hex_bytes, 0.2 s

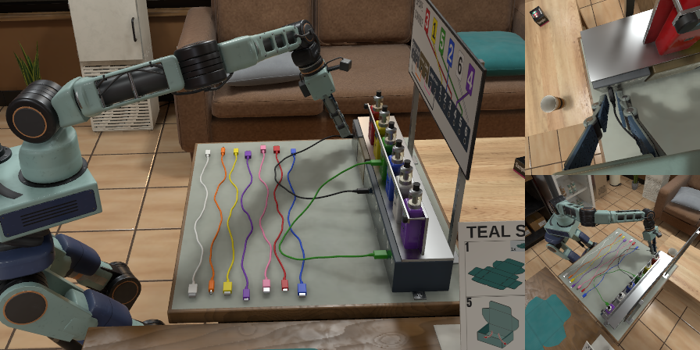R 189 777 1507, 43 90 0, 1 0 -100, 18. Base. Camera 1623, -1 52 85, 100 3 0

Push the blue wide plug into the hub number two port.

7338A267D7C3803881DED7FC801801
